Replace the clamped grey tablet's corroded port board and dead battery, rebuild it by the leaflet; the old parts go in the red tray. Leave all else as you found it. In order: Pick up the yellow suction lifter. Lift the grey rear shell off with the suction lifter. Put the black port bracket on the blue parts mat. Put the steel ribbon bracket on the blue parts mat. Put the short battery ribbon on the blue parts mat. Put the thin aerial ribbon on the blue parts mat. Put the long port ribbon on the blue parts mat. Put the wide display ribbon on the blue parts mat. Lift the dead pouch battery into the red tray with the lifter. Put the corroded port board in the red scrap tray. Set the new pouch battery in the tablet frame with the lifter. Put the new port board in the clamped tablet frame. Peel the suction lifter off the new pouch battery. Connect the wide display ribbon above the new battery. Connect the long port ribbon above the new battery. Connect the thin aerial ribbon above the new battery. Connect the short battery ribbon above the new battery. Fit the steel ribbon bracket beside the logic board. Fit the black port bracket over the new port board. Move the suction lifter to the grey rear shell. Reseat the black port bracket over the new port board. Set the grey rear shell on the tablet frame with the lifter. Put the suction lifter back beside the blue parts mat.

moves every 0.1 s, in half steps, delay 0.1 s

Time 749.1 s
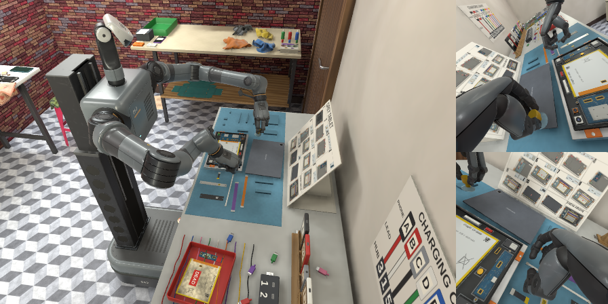C541 R498726484490597521599512488008t517529607i525563609m506544575r487540566e454641398 L536717548499600495479504598013t516471623i525441625m506441625r486457556e452671609

R508500399485510496500e454478456 L509500503
R508500399485510496500e454478463 Lt508457478i497528486m500519489
R509500401485510496500e452482464 Lt507463483i498525488m500516491
R510500400486508497500e449486467 Lt506467486i498523489m500514493
R510500400488508496500e449488469
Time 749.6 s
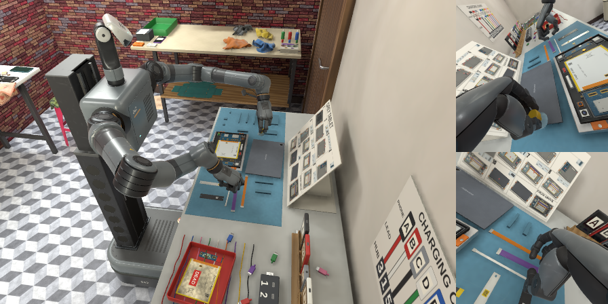C541 R501726453497600508597505477008t517529607i525563609m506544575r487540566e438635384 L538717549499600496480504598014t517471623i525441625m506441625r486457556e455671607

R509510408488510496500e462492479
R507522423488508496500
R506538455
R502546484
R499530498
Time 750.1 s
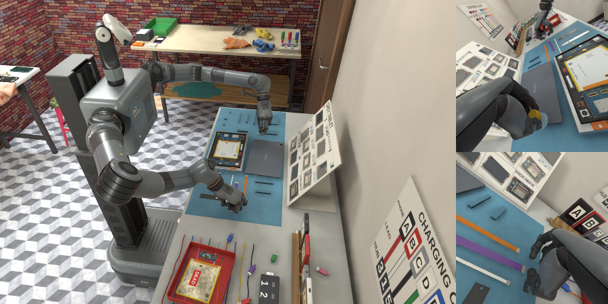C541 R503733436499600500596501472008t517529607i525563609m506544575r487540566e433637381 L538717549499600496480504598014t517471623i525441625m506441625r486457556e455671607

hold
R498500501
hold
hold
hold
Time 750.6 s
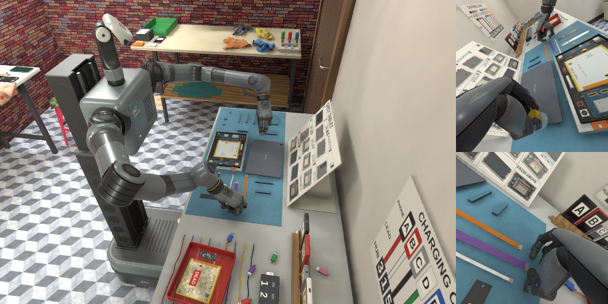C541 R503735436499600500596501472008t517529607i525563609m506544575r487540566e433638381 L538717549499600496480504598014t517471623i525441625m506441625r486457556e455671607

hold
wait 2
R500506500
R498514501
R498514501
R500512500
